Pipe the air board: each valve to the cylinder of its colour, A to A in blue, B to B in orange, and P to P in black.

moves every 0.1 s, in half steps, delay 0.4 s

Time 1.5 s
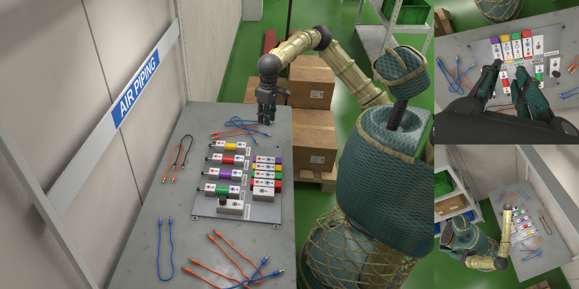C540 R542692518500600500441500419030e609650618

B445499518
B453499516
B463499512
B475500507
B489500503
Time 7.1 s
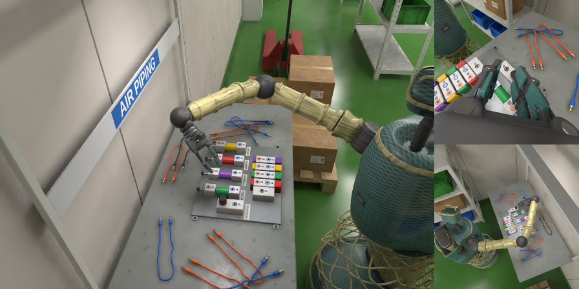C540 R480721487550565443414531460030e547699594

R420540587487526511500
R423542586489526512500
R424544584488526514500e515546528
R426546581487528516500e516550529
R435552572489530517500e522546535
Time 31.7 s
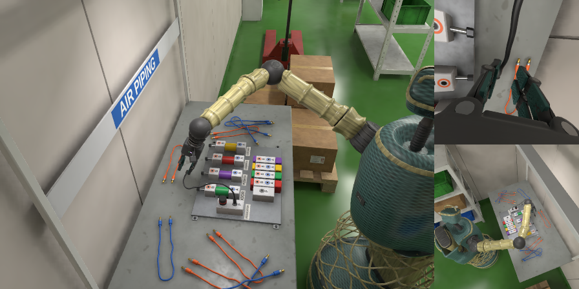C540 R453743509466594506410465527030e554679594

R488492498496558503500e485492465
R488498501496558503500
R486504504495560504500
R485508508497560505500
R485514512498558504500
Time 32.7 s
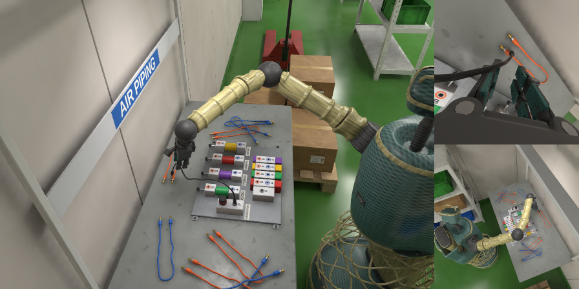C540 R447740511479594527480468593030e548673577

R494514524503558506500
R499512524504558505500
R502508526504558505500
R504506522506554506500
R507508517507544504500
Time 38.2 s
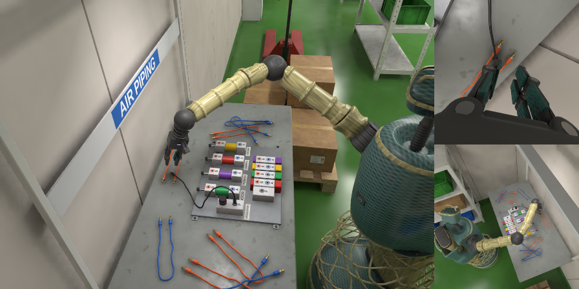C540 R436743518467595502410470469030e554669585

R502538501501484485500
R503522499502492492500
R501506498
hold
hold
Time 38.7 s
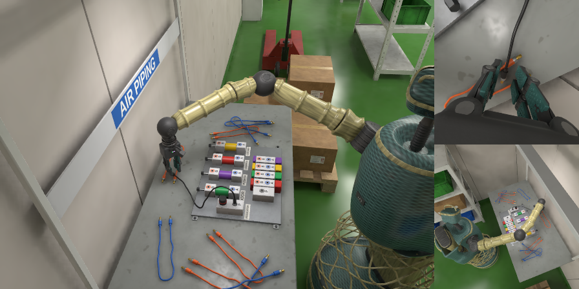C540 R436757519498600498418497443030e543684577

R502510496500498500500
R503522495500496500500
R503524495
R501518498
R502510501
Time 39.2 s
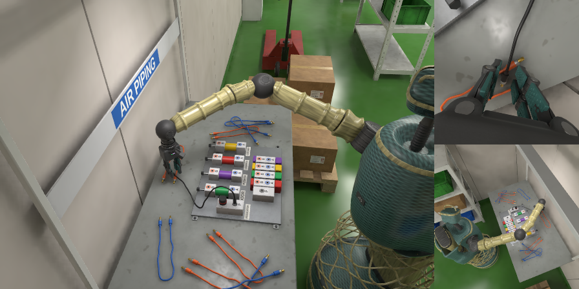C540 R436759519500600499419500441030e541686575

R502508501500500500470
hold
hold
hold
R501504503
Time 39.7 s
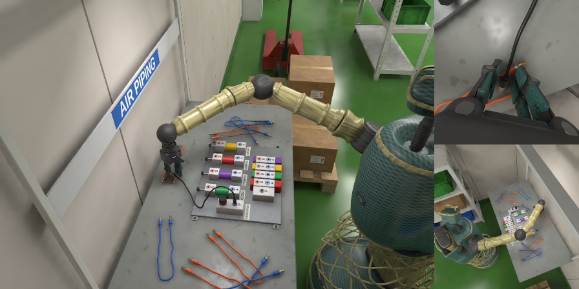C540 R436764518500600498420499440030e541688575

R501478503
R502446501499504502500
R505406491496510507500
R510384485496518512500
R517378482493528517500
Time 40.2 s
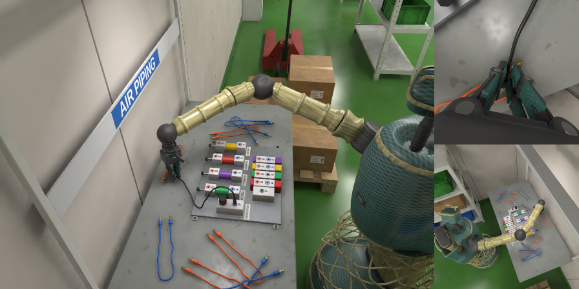C540 R437763518500600498420499439012e541688576

R521382477491536520500
R526388473487542525500
R534394466485546528500
R543408462482550529500
R553422460480550530500
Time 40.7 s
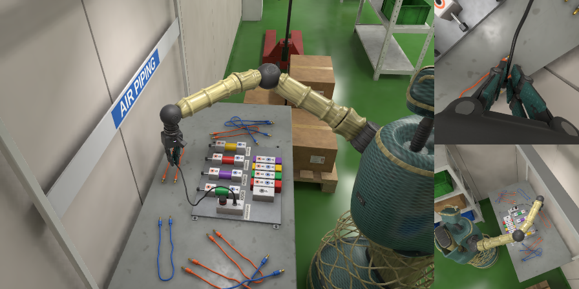C540 R439736515489599495412488455012e547676579

R564444457480550530500
R574462455480550530500e569434516
R579486454479546527500e564436507
R583502454480542525500e556444498
R586518457481538524500
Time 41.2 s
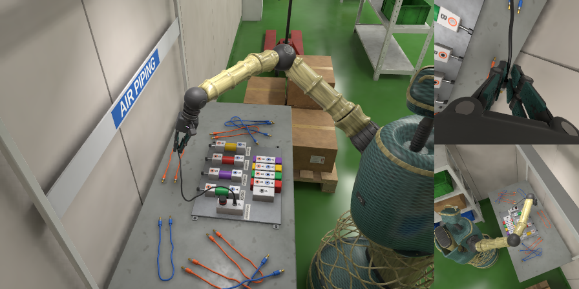C540 R453710504455589492411456507012e567655589

R590528457481536524500e532464487
R594534459481536524500e517474482
R594542459482536522500e508472468
R597546458480534521500e501470451
R601550459479536523500e493470435
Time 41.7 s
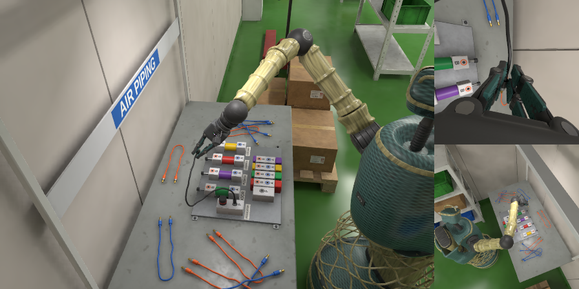C540 R476711491432573499435440548012e581640588

R606550463478538525500e483474416
R606550466477538526500e475476401
R607546469476540528500e471478383
R605538477475542530500
R599528484474544532500
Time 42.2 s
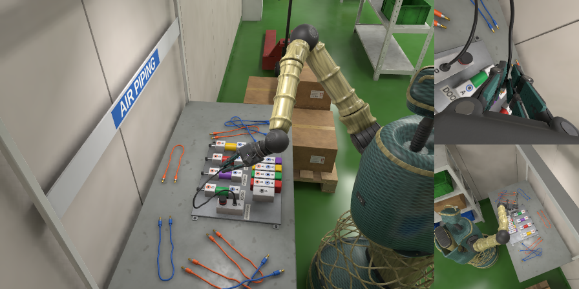C540 R501723481419558510466441573012e582634578

R586518496471546534500
R571514503471546534500e492494374
R551514511472546532500e528476361
R532516512474546532500e540474365
R513522514476540528500e536486381
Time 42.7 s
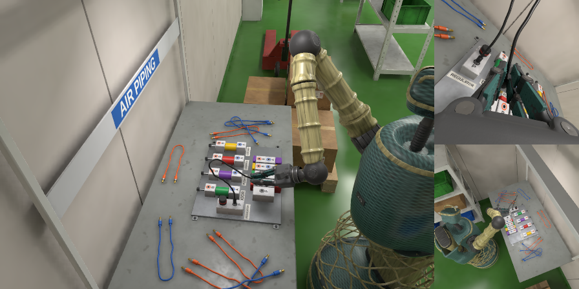C540 R530733474412538530513458590012e575628547

R495530518479532523500e511504415
R484534521484524517500e483520455
R482532517491514509500
R488520510496506503500
hold
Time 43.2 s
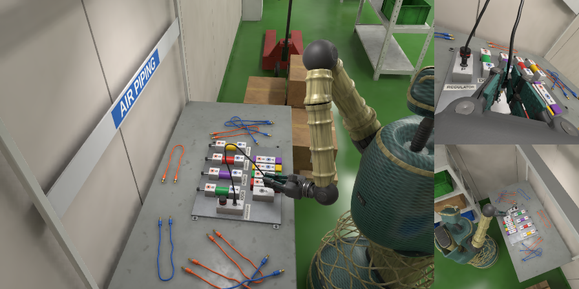C540 R539738478420523555555491583012e581624513

hold
hold
hold
hold
R504496497497500505500
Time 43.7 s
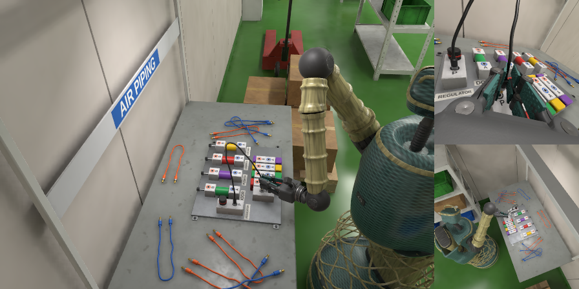C540 R537744481424522561563500578012e577628506

R506496497494500506500
R505500496
R501506498497500501500
R500512500
R500514500
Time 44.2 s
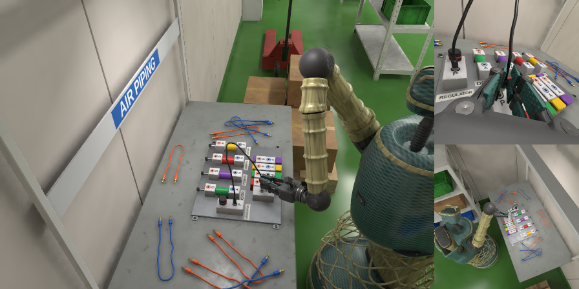C540 R537743481423521561563502578012e577628506

R500514500499500497500
R500516500497500496500
R501520503
R499522502
R499522502498500495500
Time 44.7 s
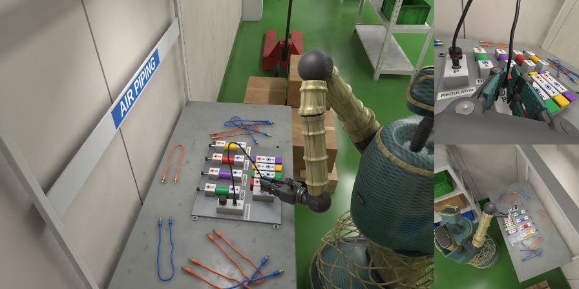C540 R537746480423522560563504578012e576629505

R496524503496500491500
R496518503
R499516502
R499510502501500498500
R500502500502500501500
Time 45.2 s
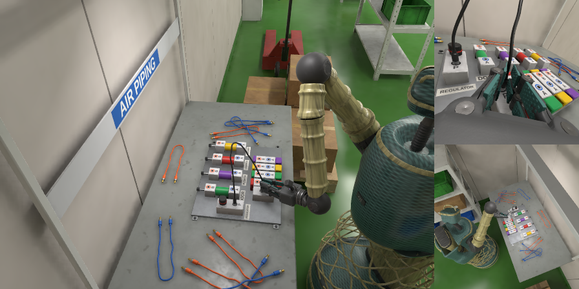C540 R537749480423522560563504578012e574631503

R500496500501500503500
R500494500501500503500
hold
hold
R500494500503500504518
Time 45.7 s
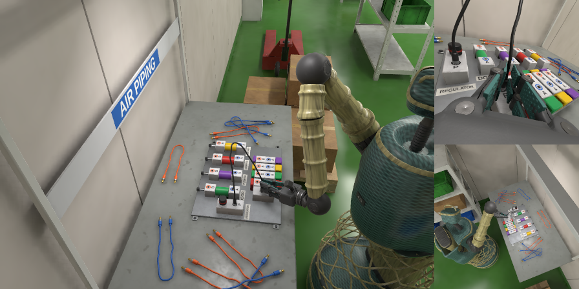C540 R537749480423522560563504578012e574631503

hold
hold
hold
R508490493501498498500
R523470483504494497500
R525442479506486497500
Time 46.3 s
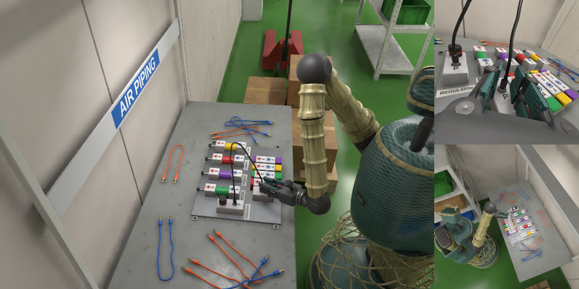C540 R537748480423520561563504578030e574630502

R512412481510476494500
R490394493511472492500
R470388505510474494500
R452390513509476496500
R439394517509480496500
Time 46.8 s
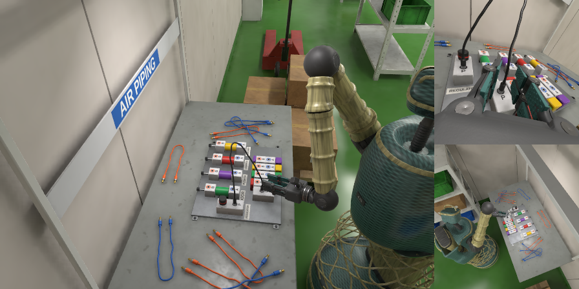C540 R541738476419520555556499583030e580625504

R429400523506482497500
R420408528506480497500
R413416531506478497500
R407426535506476497500
R400444535507468495500
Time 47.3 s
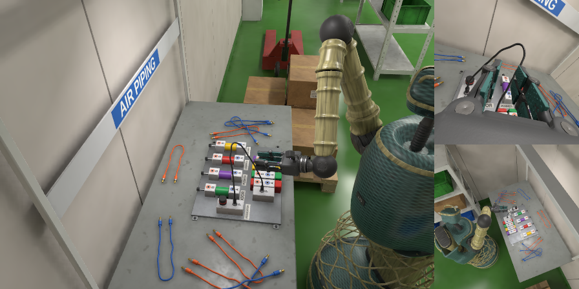C540 R527705480409521536534488593030e602612545

R394466539509458491500
R393492540509452491500
R398520539509446491500
R405544534507442490500
R412560533504442488500
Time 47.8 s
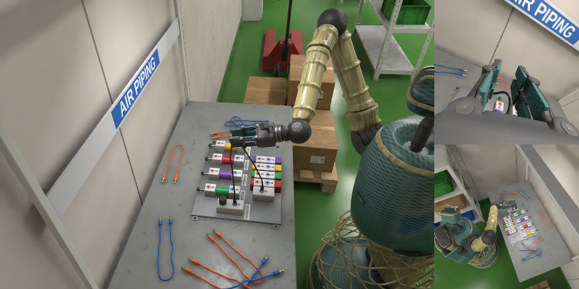C540 R504688488404524516511481598030e605617572

R415570532501444489500e474580575
R415578532499446488500e469560542
R414580529498448487500e460536511
R413578531497452489500
R412576535496456491500e439504449
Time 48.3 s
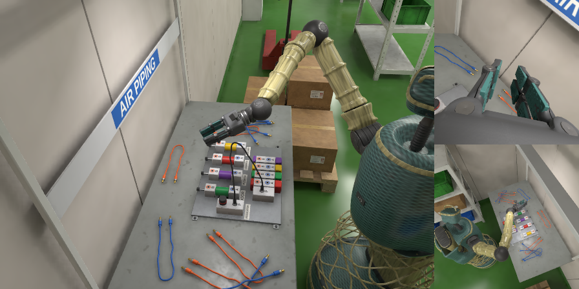C540 R478696499411534470460475588030e600640605

R410576534494458490500
R409578535495460488500
R411580536494462490500e393548432
R420578532494464490500e391550415
R431570523493468492500e396554406
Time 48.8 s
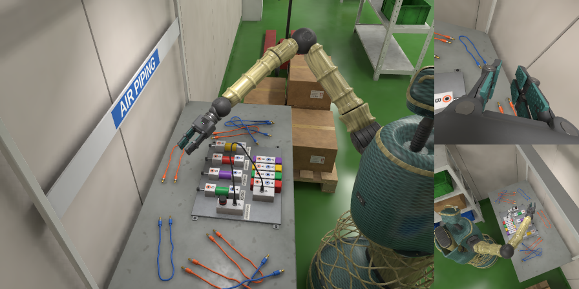C540 R454717508437540433423482561030e588647604

R442564519493472492500e404566415
R453568516493472492500e415588442
R464576513492472494500e422610463
R476576510494478494500
R490562502496486495500
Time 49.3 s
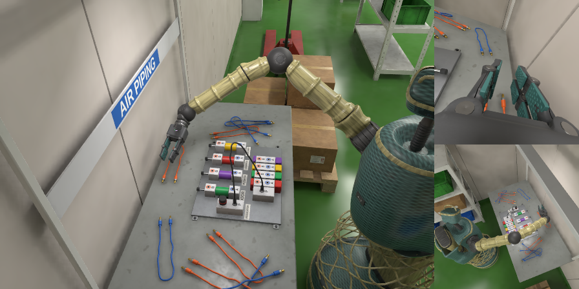C540 R431737517469540414405493531030e560660583

R499536497496494498500
R501514498
R502502501500500500500
hold
hold
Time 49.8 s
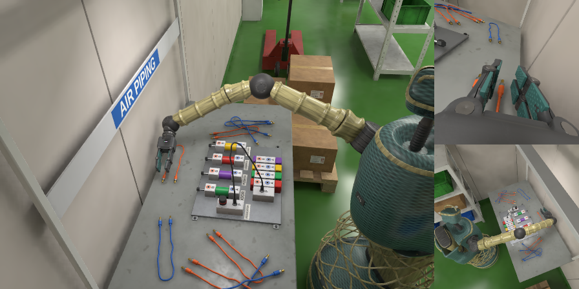C540 R424756520490537408401500511030e541685572

hold
hold
R501498498
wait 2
R501498498
hold
R501502498
R499516497
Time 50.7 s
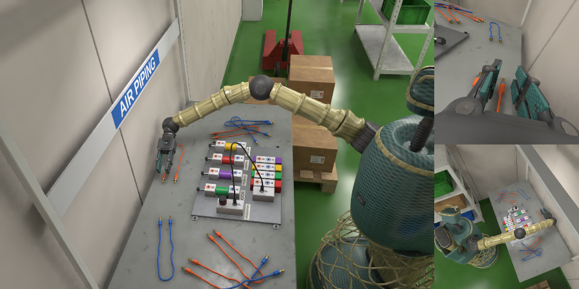C540 R424757520490537408401500511030e540687572

R496530498
R498532499
R501526498
R501514498501500503500
R501506498502500501470
R501504498
hold
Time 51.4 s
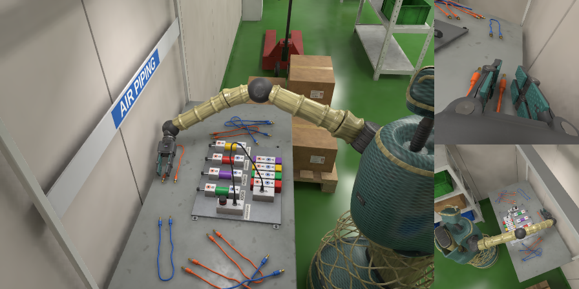C540 R424763520490537408401501511030e538691572

hold
R503500499502498501500
R504484500502492508500
R508464502503484515500
R517456507505476525500
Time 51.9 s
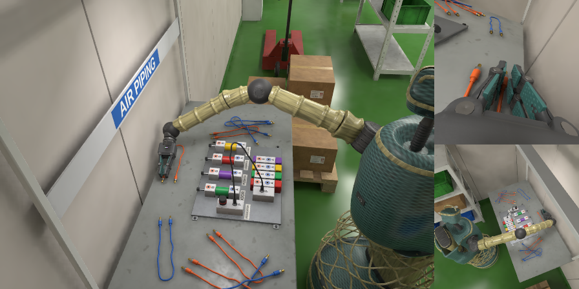C540 R424764520490537408401500511013e538691572

R528462508506470532500
R543468514507462538500
R555470520510458541500
R562468524511456544500
R567470524512456545500
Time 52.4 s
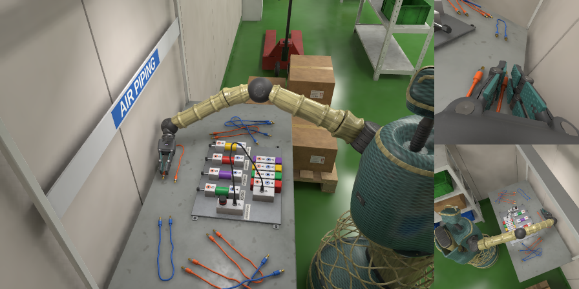C540 R426758521496539408401488499013e539689572

R566474526512456545500
R564474525512454542500
R559476525512454542500
R557478525513454543500
R555480525513456543500
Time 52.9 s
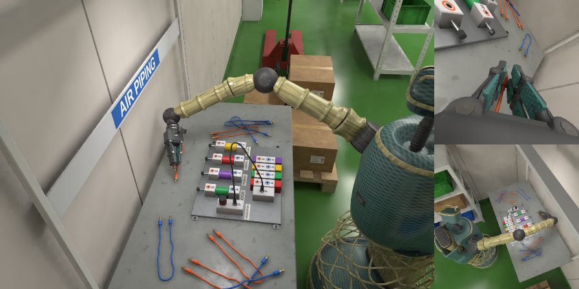C540 R442749527513551415424450458013e548675579

R551480523513456543500
R550480522513456543500
R550478522513456543500
R551478523513456543500
R552478525513456543500
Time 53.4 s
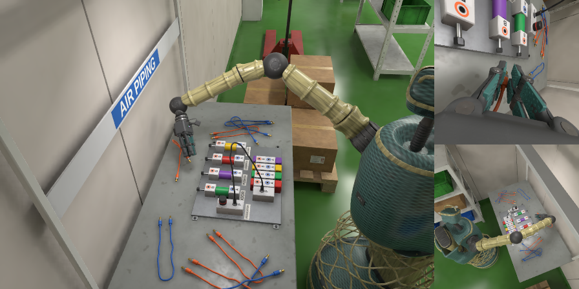C540 R458744534522568430474435429013e559662585

R555478525513456543500
R558478526512456542500
R558480526512456542500
R554486522513456543500
R542496515513458543500
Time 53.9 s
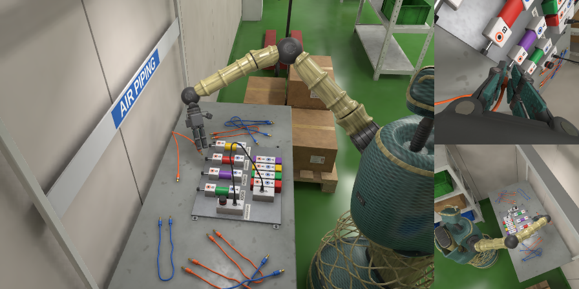C540 R471739540517582446527443422013e572651591

R529508509512460541500
R518522500510464537500
R507532495508470532500
R500540491507478522500
R497542489504486514500
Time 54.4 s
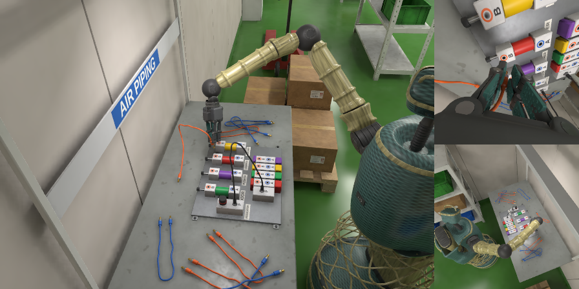C540 R486736546497592462578478441013e596643606

R498526492
hold
R503498499
hold
hold
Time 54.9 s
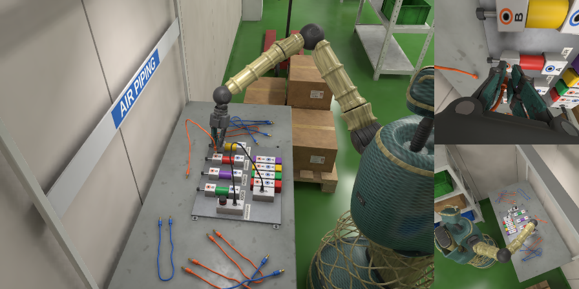C540 R487745545485593466591500460013e597645609

hold
R500500500
hold
hold
hold
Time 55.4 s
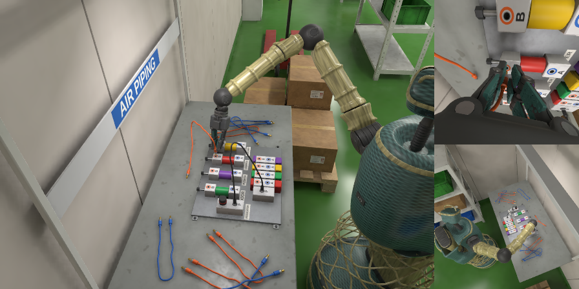C540 R487746545485593466592500460013e597645609

R502500501500500504500
R502500501499500506500
R502504501
R500508500
R500512500
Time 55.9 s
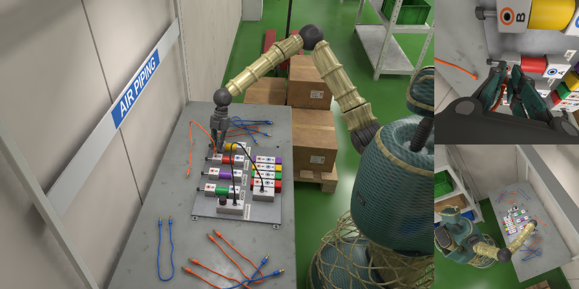C540 R487746545485593466591500460013e597646609

R500512500
R501514498502500501500
R501518498503500499500
R502524496504500497500
R499534497505500498500
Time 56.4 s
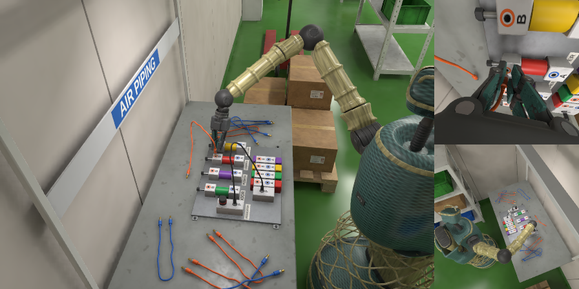C540 R487748545483592465591502460013e597646610

R499534497506500497500
R499540497507500495500
hold
R500528500
R502516501502500496500
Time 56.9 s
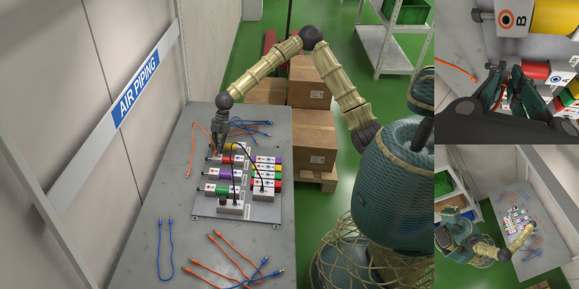C540 R487751545482592466591503460013e596646609

R501504503498500499500
R501496503497500501500
R502492501
hold
hold
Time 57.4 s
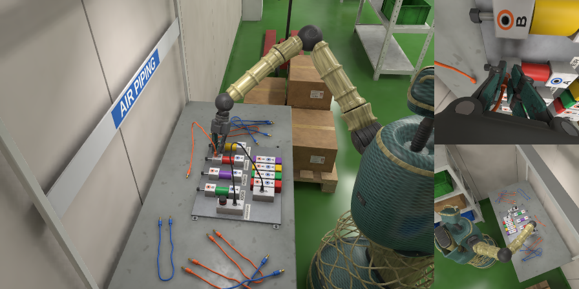C540 R487752545482592466591503460013e595647609

R502492501499500502537
R502492501
hold
hold
hold
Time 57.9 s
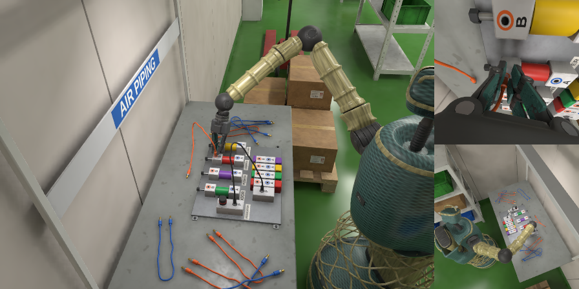C540 R487752545482592465591502460013e596647611

hold
R502492501501500498500
R508470511501504494500
R512452520500510487480
R510442524501520478500
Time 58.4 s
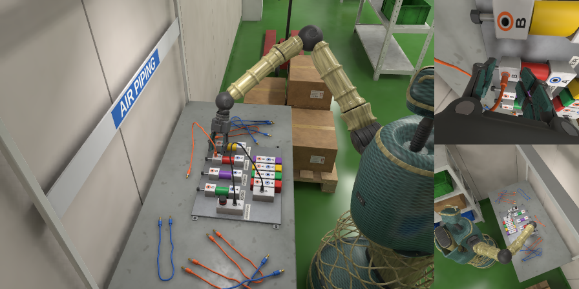C540 R487751546482592465591503459050e597647611

R507442522501528469500
R505444521503534461500
R503444524503540456500
R501446523501542455500
R498452521500544457500
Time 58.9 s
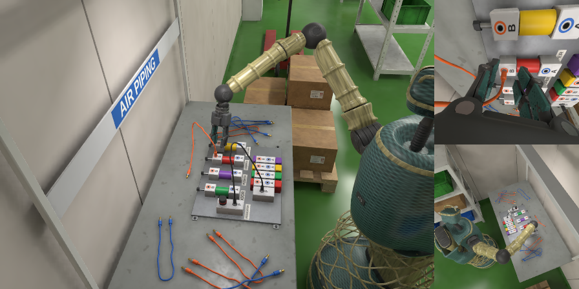C540 R489740550490594466586491450030e600642607

R491458520500546457500
R486462513500546457500
R479466505499546459500
R472472494498548461500
R460480481498550461500
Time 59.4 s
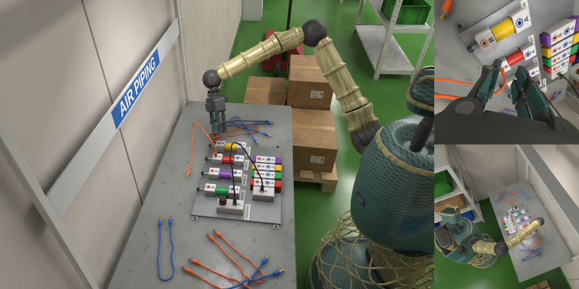C540 R490727556512593466555465424030e595636596

R450488467499550463500
R440498450499550463500
R435506439498552465500
R434518433497552467500
R438526433496552469500
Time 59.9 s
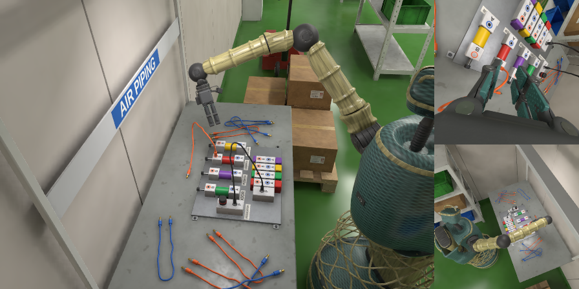C540 R483718556528584454500452412030e582637584

R447536438497554471500
R455542444496556473500
R464548452496556473500
R471552460496558473500
R478554468495558475500
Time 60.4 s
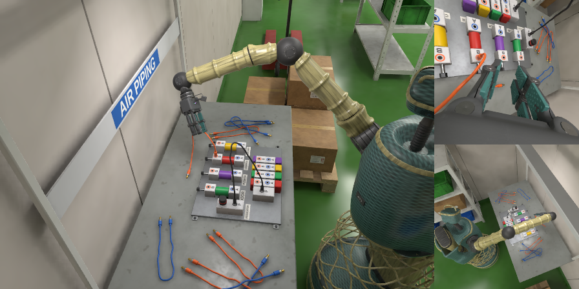C540 R464722539527573437440461430030e563646569

R485556474494558477500
R488560480494558477500
R491560484496556478500
R494556490496550482500
R498552495497544485500
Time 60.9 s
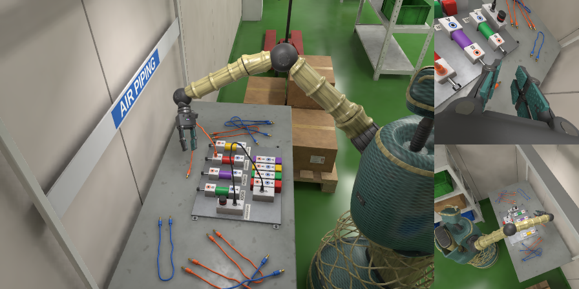C540 R456735527508565424406480473030e560648566

R499550497498532490500
R501542498498520495500
R500522500499510497500
hold
R501498498
